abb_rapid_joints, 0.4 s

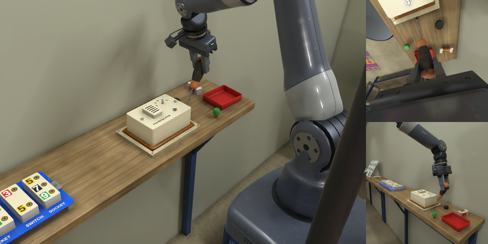R joints 5 37 77 -19 62 86, 558 -107 156, 4 -29 -96, 99 13 1, 32. Torso joints 524. Base. Camera -242 671 720, 61 -55 -57, -64 -76 4
MoveAbsJ [5.1,37.2,77.5,-18.5,62.4,85.8], vmax, fine, tool0;
g_MoveTo 32.0;
Set_torso [524.5];
Set_base [0.0,0.0,0.0];

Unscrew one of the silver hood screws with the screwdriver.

MoveAbsJ [4.6,35.0,76.0,-3.7,67.8,79.0], vmax, fine, tool0;
g_MoveTo 29.9;
Set_base [-0.2,0.0,0.0];
